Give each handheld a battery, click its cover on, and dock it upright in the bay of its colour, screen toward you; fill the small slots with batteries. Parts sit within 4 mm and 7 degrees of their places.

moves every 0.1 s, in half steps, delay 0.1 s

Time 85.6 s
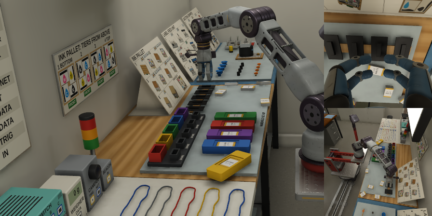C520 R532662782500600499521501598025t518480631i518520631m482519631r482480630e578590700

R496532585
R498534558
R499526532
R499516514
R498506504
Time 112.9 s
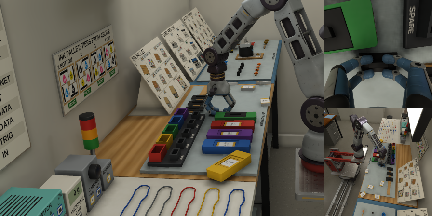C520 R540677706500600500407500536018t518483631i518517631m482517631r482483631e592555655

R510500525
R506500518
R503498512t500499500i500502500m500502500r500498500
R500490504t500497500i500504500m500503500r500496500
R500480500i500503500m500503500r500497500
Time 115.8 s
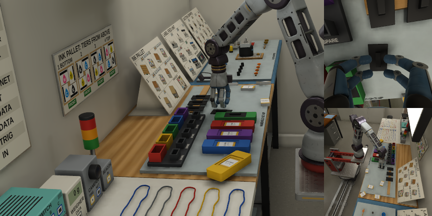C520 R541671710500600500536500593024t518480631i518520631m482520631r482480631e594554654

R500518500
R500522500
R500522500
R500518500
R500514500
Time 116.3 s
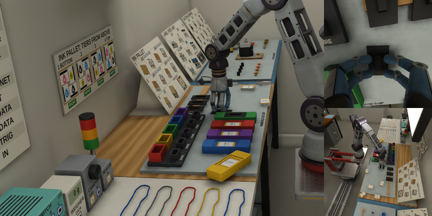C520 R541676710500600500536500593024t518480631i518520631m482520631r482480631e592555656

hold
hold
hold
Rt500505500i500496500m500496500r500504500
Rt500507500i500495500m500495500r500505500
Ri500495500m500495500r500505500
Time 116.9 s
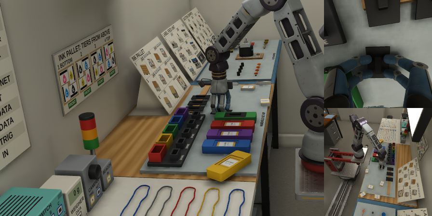C520 R541677710500600500536500593020t518482631i518518631m482518631r482482631e592555657

Rt500504500i500495500m500495500r500505500
Rt500502500i500495500m500495500r500505500
Rt500498499i500499499m500499499r500501499
Rt500500498i500496497m500497497r500503497
Rt500503497i500494496m500494496r500506496
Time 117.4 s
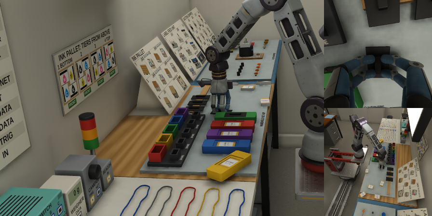C520 R541677710500600500536500593012t518486631i518514631m482514631r482486631e592555657

Ri500493496m500493496r500507496
Ri500494497
hold
Ri500495498
hold
R500498500
R500488500
R500472498
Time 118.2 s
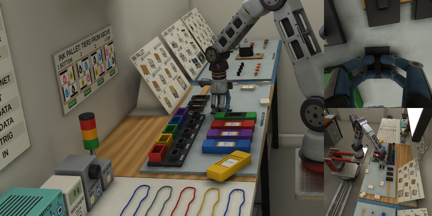C520 R541677710500600500536500593010t518486630i518512630m482513629r482487630e592555656

R503450486
R505436467500498500500
R508440437500494500500
R510456413500492500500
R510474399500492500500
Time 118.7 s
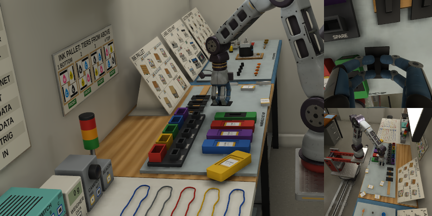C520 R542665701500600500534500594010t518486630i518512630m482513629r482487630e601550644

R512486394500494500500
R512498392498494500500
R514506394498494500500
R512514396498494500500
R511518403500494500500
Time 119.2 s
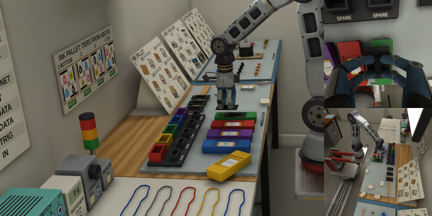C520 R545663675499600501528500596010t518486630i518512630m482513629r482487630e612547631

R509524423
R507524447498496500500
R503520474
R501512488
R500508498
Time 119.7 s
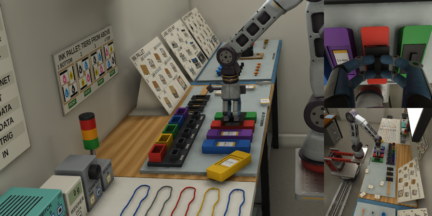C520 R547668660499600501525500597010t518486630i518512630m482513629r482487630e615547629

hold
hold
hold
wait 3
R500500498500502498500
R498502498
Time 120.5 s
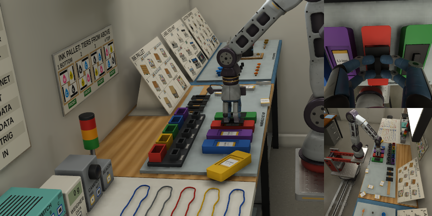C520 R547669660500600500526500597010t518486630i518512630m482513629r482487630e614547629

R498504498
R498504500500502500500
R500506500
R500508500
R500508500
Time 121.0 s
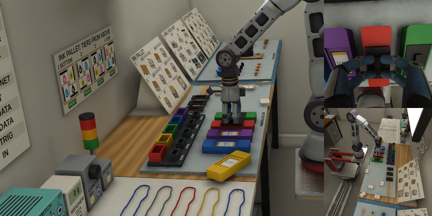C520 R546670660500600500527500596010t518486630i518512630m482513629r482487630e613547630

R500508500
R500510500
R500512500
R500516500
R500520500
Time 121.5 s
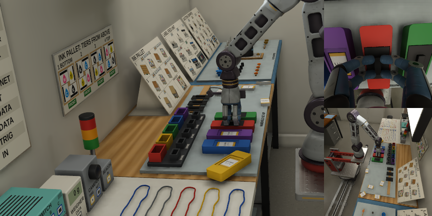C520 R546672660500600500527500596010t518486629i518512629m482513629r482487629e612547630

R500520500
hold
R500512500
R500504500
R500496500
R500490500i500494498r500507498
R500488500
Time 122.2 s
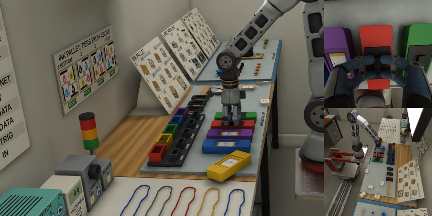C520 R546671660500600500527500596010t518486629i518512629m482513629r482487629e612547630

R498490500
hold
hold
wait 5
R500502500
R500506500i500496497m500495497r500505497
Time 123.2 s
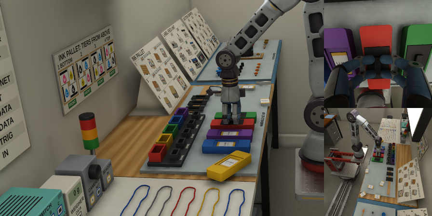C520 R546670660500600500527500596010t518486630i518512630m482513629r482487630e612547630

Rt500501499i500498499m500498499r500502499
R500502500t500499500i500501500m500501500r500499500
hold
Rt500499500i500501500m500501500r500499500
Rt500499500i500501500m500501500
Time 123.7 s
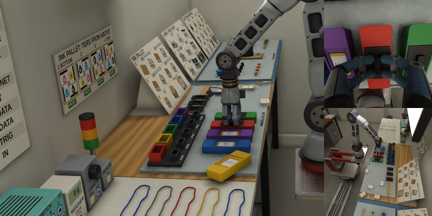C520 R546671660500600500527500596013t518485630i518514630m482515630r482486630e612547630

Rt500496500i500503500m500503500r500497500
hold
Ri500503500r500497500
Ri500503500m500502500r500498500
Rr500498500
hold
Rt500500501m500501501
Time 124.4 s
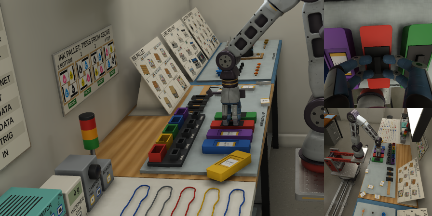C520 R546671660500600500527500596022t518481631i518519630m482519631r482481630e612547630

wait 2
R500486500
R500470502t500499500i500501501m500501500r500499501
R496454520
R490450543r500499500
R481454572i500501500
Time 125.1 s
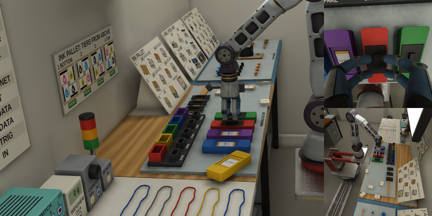C520 R545663664500600500527500596023t518480631i518519631m482520631r482480631e615547629

R477466593500498500500
R474478609
R474484611
R473490613
R472494611
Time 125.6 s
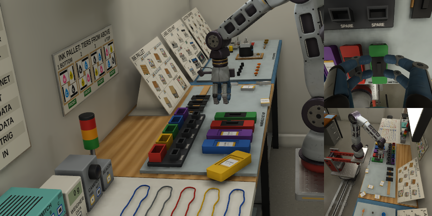C520 R539657690500600499526501597024t518480631i518520631m482520631r482480630e605549639

R473498613
R472500611502498500500
R472502611
R472502611
R473506613
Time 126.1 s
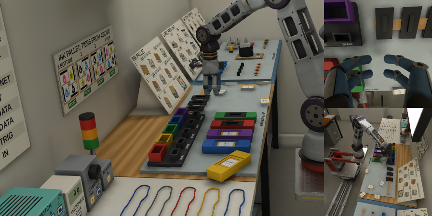C520 R532657718500600500525500597024t518480631i518520631m482520631r482480630e592555656

R472508611
R472512611500498500500
R472516611
R472524609
R476530603
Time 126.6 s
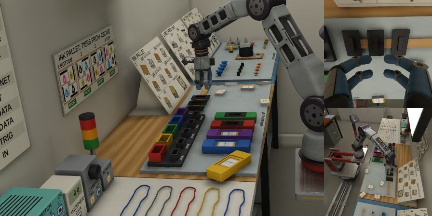C520 R526661746500600499524501597024t518480631i518520631m482520631r482480630e581568676

R480536582
R485538558
R491530529
R497520512
R500508502
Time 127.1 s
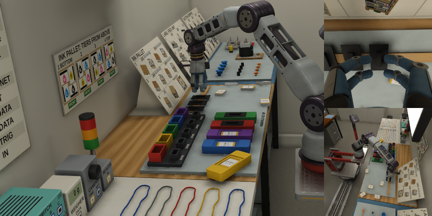C520 R522668759500600499524501597024t518480631i518520631m482520631r482480630e576578686

hold
hold
hold
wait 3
R500506502
R502510502
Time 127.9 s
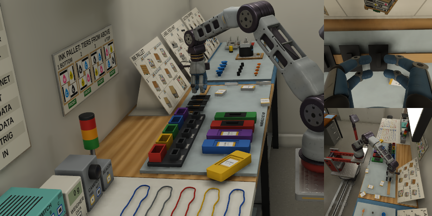C520 R523669759500600500524500597024t518480631i518520631m482520631r482480630e576578686

R502516500
R504518500502502500500
R502524500
R502522500
R500518500
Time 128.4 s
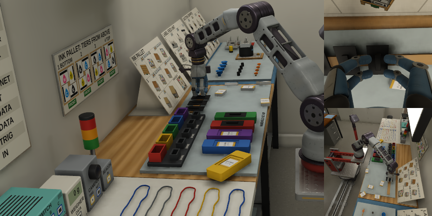C520 R523674759500600500525499597024t518480631i518520631m482520631r482480630e576579687

R500512500
R500508500
hold
hold
Rt500502500i500498500m500498500r500502500
Rt500506500i500495500m500495500r500505500
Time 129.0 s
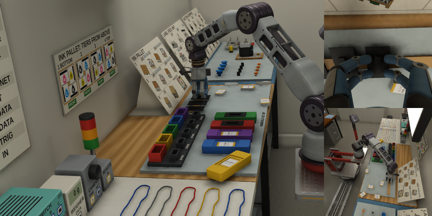C520 R523676759500600500525499597024t518480631i518520631m482520631r482480630e575579687

Ri500495500m500495500
Ri500495500m500495500r500505500
Rt500503500i500495500m500495500r500505500
Ri500495500m500495500r500505500
Rt500498500i500499500m500499500r500501500
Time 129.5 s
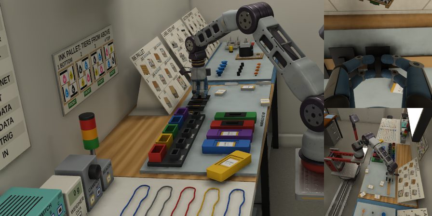C520 R523675759500600501525499597012t518486631i518514631m482513631r482486631e575579687

Rt500500499i500497498m500497498r500503498
Rt500503497i500494496m500494496r500506496
Rt500505497i500492495m500491495r500508495
Ri500493496
Ri500494497m500493496
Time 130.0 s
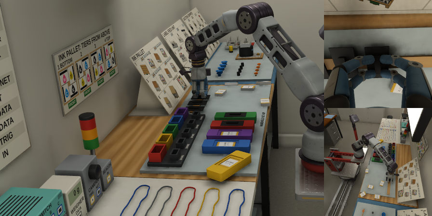C520 R523676759500600500525499597010t518486630i518512630m482512630r482487630e575579687

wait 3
R500486500
R502470496
R503452472
R509446443
R513448406
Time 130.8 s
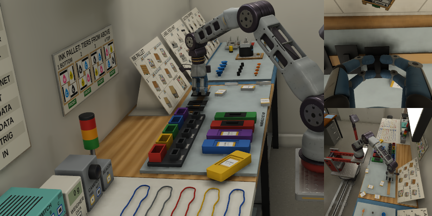C520 R524669756500600501525499597010t518486630i518512630m482512630r482487630e578574682

R519460382
R519472368
R521478365
R521484363
R523486363
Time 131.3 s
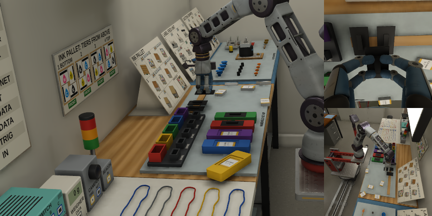C520 R528661725500600501525499597010t518486630i518512630m482512630r482487630e588557659

R521492363
R521494363
R521496361
R521498361
R521502363
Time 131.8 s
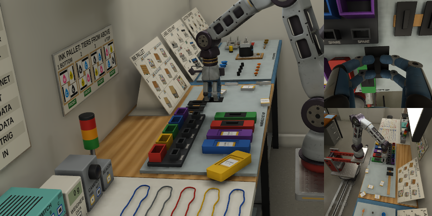C520 R533659691500600501525499597010t518486630i518512630m482512630r482487630e602549639

R521504363
R521508363
R521512365
R520518370
R518524378
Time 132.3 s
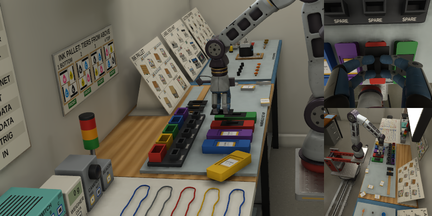C520 R539661657500600501525499597010t518486630i518512630m482512630r482487630e615547628

R513530404
R510532435
R505528465
R501520486
R500510496
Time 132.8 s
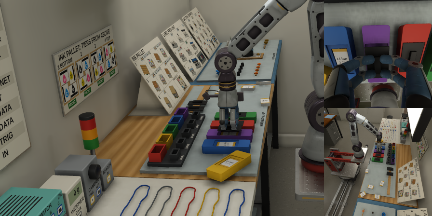C520 R542668638500600501525499597010t518486630i518512630m482512630r482487630e615547627

hold
R498500500498500500500
hold
hold
hold
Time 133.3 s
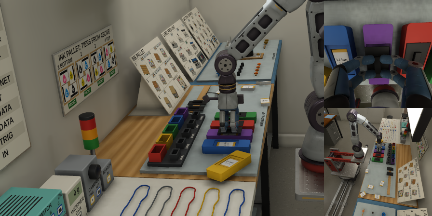C520 R541669638500600500525500597010t518486630i518512630m482512630r482487630e614547627

hold
R498500502500502500500
R496502504500504500500
R496504504
R498504502498502500500
R498506500498502500500
R500508500
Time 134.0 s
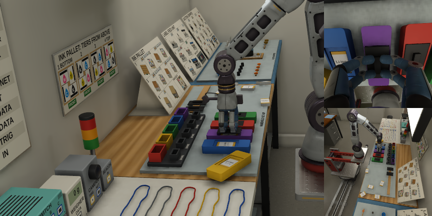C520 R541669639500600499527501596010t518486630i518512630m482512630r482487630e613547627

R500508500
R500508500
R500510500
R500514500i500495498r500508495
R500516500
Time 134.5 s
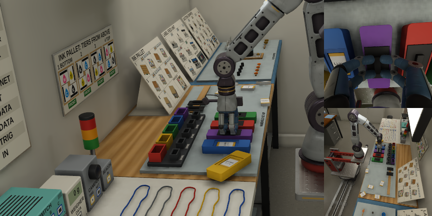C520 R541671639500600499528501596010t518486630i518512629m482512630r482487630e611547628

R500520500
R500520500
Ri500493498r500508498
R500512500
R500504500
R500496500
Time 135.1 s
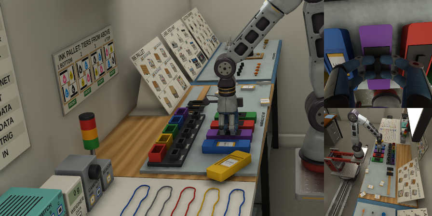C520 R541672639500600499528501596010t518486629i518512629m482513629r482487629e611547628

R500492500
R500490500
R500490500
hold
hold
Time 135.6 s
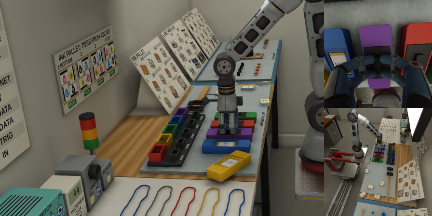C520 R541670639500600499528501596010t518486630i518512630m482513630r482487630e612547627

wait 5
R500502500
R500506500t500503498i500495497m500494497r500506497
R500506500t500501499i500498499m500498499r500502499
Rt500499500i500501500m500501500r500499500
hold
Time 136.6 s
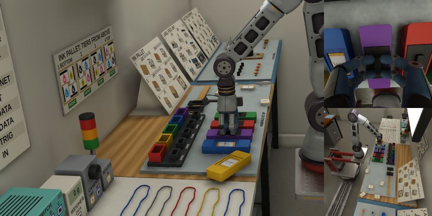C520 R541671639500600499528501596011t518485630i518512630m482514630r482487630e612547628

Rt500499500i500501500m500501500r500499500
Rt500499500i500501500r500499500
Rt500497500i500503500m500503500r500497500
Rt500496500i500504500m500504500r500496500
Rt500497500
Ri500503500
hold
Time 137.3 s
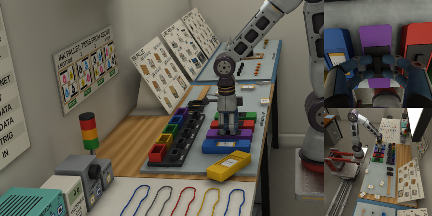C520 R541671639500600499528501596021t518481630i518517630m482518630r482482631e612547627

Rr500499500
Ri500501500
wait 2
R500486500
R498470504t500499501i500501500m500501500r500499500
R496452522
R490448545
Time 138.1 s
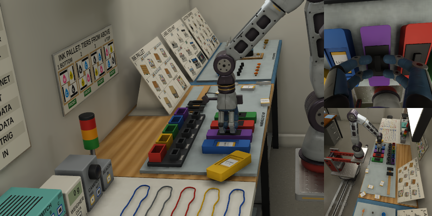C520 R540667639500600499528501596023t518480630i518519630m482519631r482481631e615547627

R483454576m500501500
R477466599502498500500
R474478611
R475484613
R473492615
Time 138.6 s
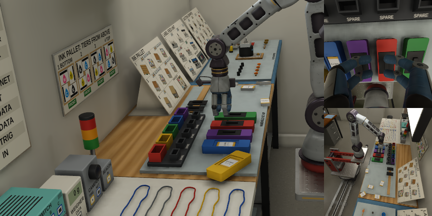C520 R536658661500600499527501596024t518480631i518520631m482520631r482480631e610547631

R473494615502498500500
R473498615
R475498615
R475502615
R475504613502498500500
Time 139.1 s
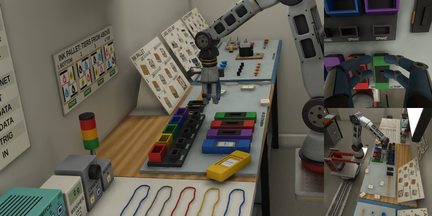C520 R529657690500600499526501597024t518480631i518520631m482520631r482480631e597551644

R473506613
R473508615
R475512615
R475516613
R474522611
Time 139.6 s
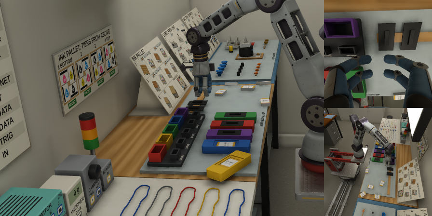C520 R523659719500600499525501597024t518480631i518520631m482520631r482480631e585559661

R474530607502498502500
R480536586
R486538562
R493532531
R497522512
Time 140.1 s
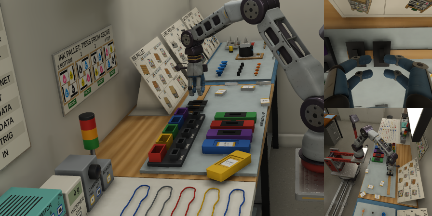C520 R518667740500600500524500597024t518480631i518520631m482520631r482480631e577570675

R500510502
hold
hold
hold
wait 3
R500504500
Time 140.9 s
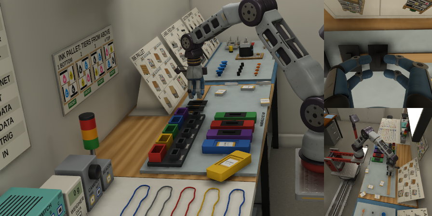C520 R518669741500600500524500597024t518480631i518520631m482520631r482480631e577570675

R500510500
R502516500500502498500
R502520500
R502522500500502500500
R500520500
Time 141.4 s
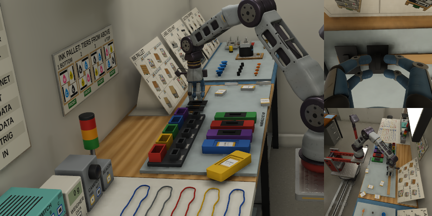C520 R518673741500600500525500597024t518480631i518520631m482520631r482480631e576571676

R500516500
R500514500
hold
hold
R500500500
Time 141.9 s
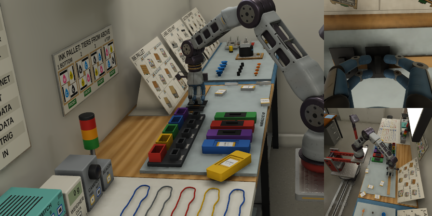C520 R518675741500600500525500597024t518480631i518520631m482520631r482480631e575572677

Rt500504500i500497500m500496500r500504500
Rt500506500i500495500m500495500r500505500
Rm500495500r500505500
Rt500504500i500495500m500495500r500505500
Rt500503500i500495500m500495500r500505500
Ri500495500m500495500r500505500
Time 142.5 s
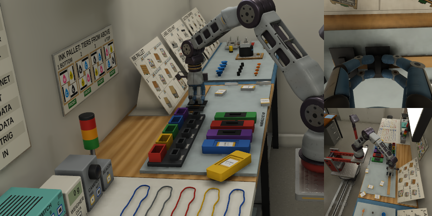C520 R518675741500600500525500597013t518486631i518514631m482514631r482486631e575572677

Rt500499499i500498499m500498499r500502499
Rt500501498i500496497m500496497r500505497
Rt500504496i500493495m500493495r500508495
Rm500492495
Ri500494497
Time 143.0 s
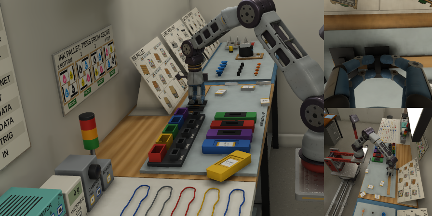C520 R518676741500600500525500597010t518486630i518512629m482513630r482487630e575572677

Rr500508496
hold
Rt500503499
hold
R500498500
R500486500
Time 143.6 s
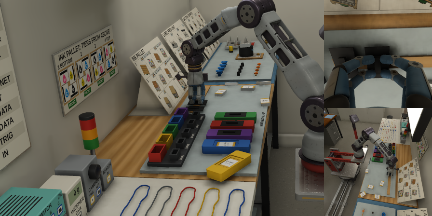C520 R518675741500600500525500597010t518486630i518512629m482513630r482487630e575572677

R501470494
R503452470
R508444439
R513450404
R519462380
